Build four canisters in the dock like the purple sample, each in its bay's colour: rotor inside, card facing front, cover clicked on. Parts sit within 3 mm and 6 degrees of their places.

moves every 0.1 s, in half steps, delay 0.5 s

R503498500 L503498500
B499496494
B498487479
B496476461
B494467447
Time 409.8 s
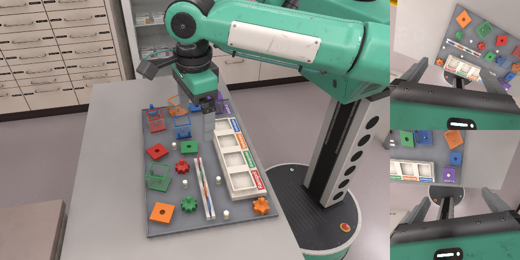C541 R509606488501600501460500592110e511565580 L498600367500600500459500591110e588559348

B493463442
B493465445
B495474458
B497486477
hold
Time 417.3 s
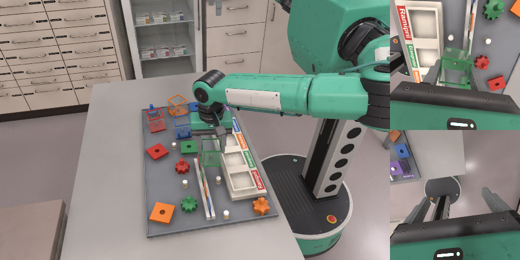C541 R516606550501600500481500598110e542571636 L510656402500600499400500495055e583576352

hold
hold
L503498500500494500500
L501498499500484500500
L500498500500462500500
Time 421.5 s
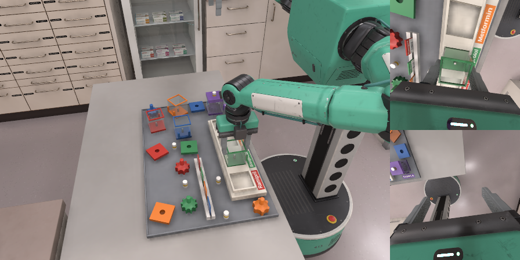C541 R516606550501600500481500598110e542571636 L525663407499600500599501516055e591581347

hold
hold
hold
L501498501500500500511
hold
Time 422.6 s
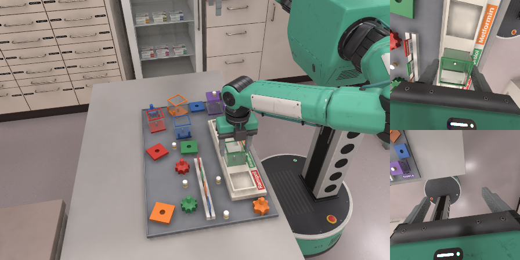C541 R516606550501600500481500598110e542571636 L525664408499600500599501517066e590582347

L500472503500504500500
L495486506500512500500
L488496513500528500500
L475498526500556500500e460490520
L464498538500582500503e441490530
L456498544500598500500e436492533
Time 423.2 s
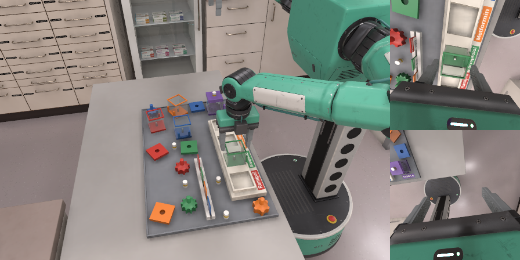C541 R516606550501600500481500598110e542571636 L525658408499600500599501517066e592580347

L453500547500604500503e434500534
L452500548500606500500e435502537
L455498548501606501500e439504538
L453498547501606501500e443502540
L453498547501606501503
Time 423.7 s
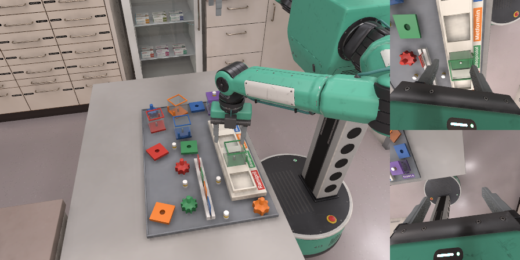C541 R516606549501600500481500598110e542571636 L520656412499600500598501479068e585578350

L452498548501606501500
L452498548501608501500
L453500547501608501500e446512545
L455500545501606501500e449508548
L453498547501608501500
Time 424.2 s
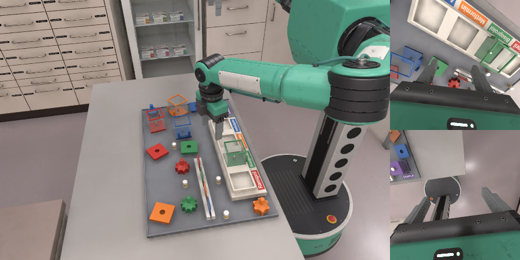C541 R516606550501600500481500598110e542571636 L507656424500600500540500408071e569577360

L453500547501604501500
L457506542501596501500
L466514534500580503500
L479522522500552503500
L490520510501528501500
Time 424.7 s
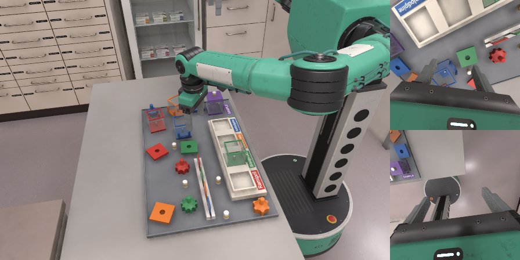C541 R516606550501600500481500598110e542571636 L494656436501600500448501415074e556580371

L499510501
hold
hold
hold
hold
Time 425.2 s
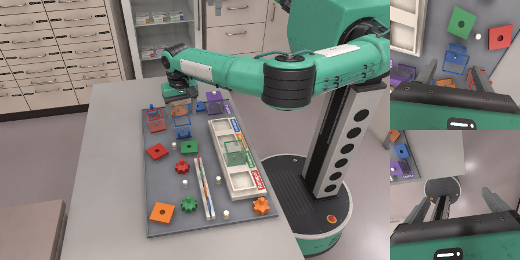C541 R516606550501600500481500598110e542571636 L483659446500600500403500474074e546585380

hold
L503498497
hold
L503498497
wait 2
L503510500
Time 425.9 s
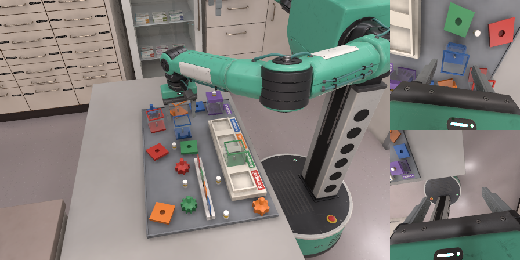C541 R516606550501600500481500598110e542571636 L483660446500600500402500478074e546586381

L503524503499502501500
L503534503
L503534503e492514509
L501526501e493510507
L503516500500500500472
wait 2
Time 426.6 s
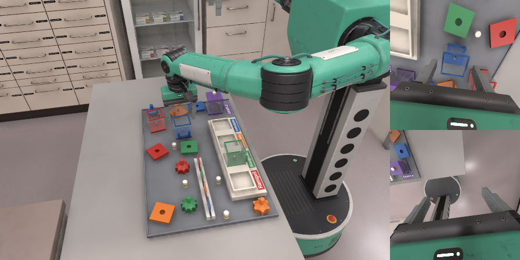C541 R516606550501600500481500598110e542571636 L483663446500600500402500478074e545588381

hold
L501494499
L503474497
L507450498501494501500
L520444499500478500500
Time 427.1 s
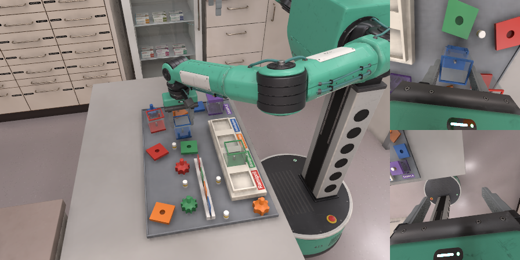C541 R516606550501600500481500598110e542571636 L483669447500600500402500479055e544590382

L535452500500460500500
L554472501500436500500
L568488501500418500500e522474480
L578498502500408500500e523478478
L579498501500404500500e525482477
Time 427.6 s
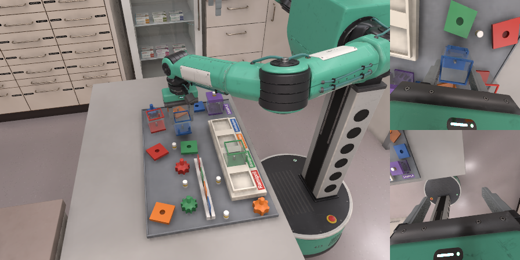C541 R516606550501600500481500598110e542571636 L484663447499600500403500476055e545588381

L579498501501404499500e523486478
L578498502501406499500
L571498504500414497500
L562498501499424499500
L541500500500448500500
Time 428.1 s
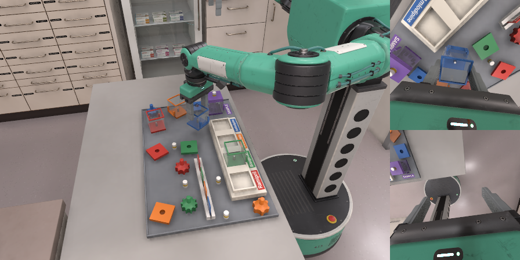C541 R516606550501600500481500598110e542571636 L497658448499600500432499427055e551581376

L524498501500472500500
L511498500501490499500
hold
hold
hold
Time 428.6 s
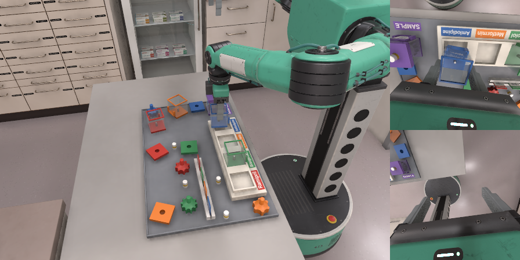C541 R516606550501600500481500598110e542571636 L516658449499600500509500400055e557577370

L501502501499500501500
L500504503
L501508501
L500510500
L501512499
L501514499
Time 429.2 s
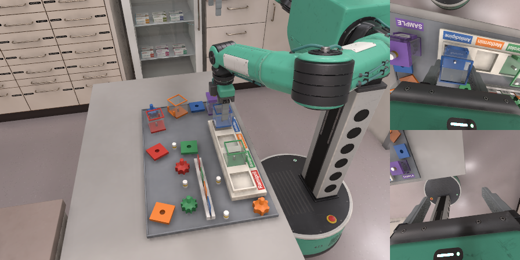C541 R516606550501600500481500598110e542571636 L518658449500600501516501401055e558577369

L504514498
L503512500
L501508499
L501504499
hold
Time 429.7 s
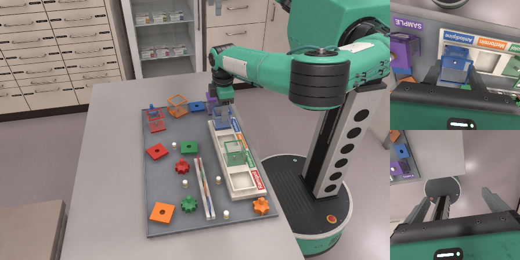C541 R516606550501600500481500598110e542571636 L518661449499600500517500401055e557578370

hold
L503502500500500500511
Le499496501
L501500499
hold
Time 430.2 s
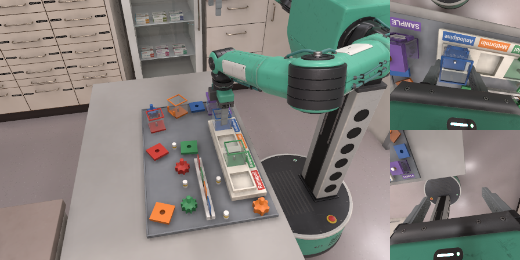C541 R516606550501600500481500598110e542571636 L518663449499600500517500401055e556580370

L503484500
L503462500
L501448499
L500454500500502500500
L485470513500514500500
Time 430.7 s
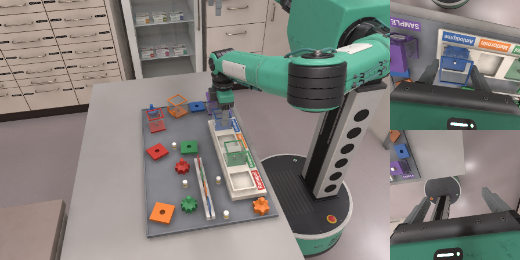C541 R516606550501600500481500598110e542571636 L518664449499600500517500401066e556579370

L460488531500532500500
L433498550500550500505
L417500562500562500500e438510571
L409498568500568500503
L409498568500570500500
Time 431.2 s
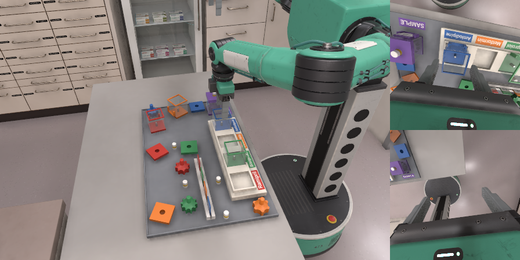C541 R516606550501600500481500598110e542571636 L518655449499600500516500401066e558575370

L409502568501572501500
L409510568501570501500
L422520556500560503500
L446532540500542503500
L469530521500524503500
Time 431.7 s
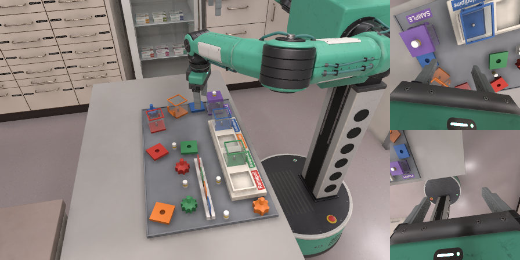C541 R516606550501600500481500598110e542571636 L498654463500600500466500406074e546577384

hold
L501502499501502501500
hold
hold
L500510500501502501500
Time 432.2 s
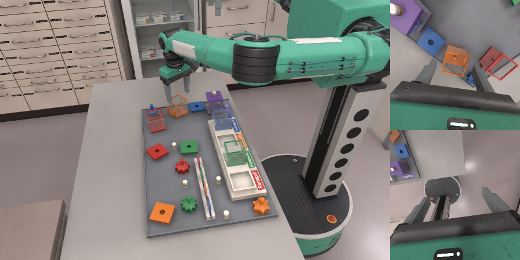C541 R516606550501600500481500598110e542571636 L478659477501600499425500434074e533585404

L501522501501504501500
L503532500
L504532498500502500500
L504526498
L501516499499500501472
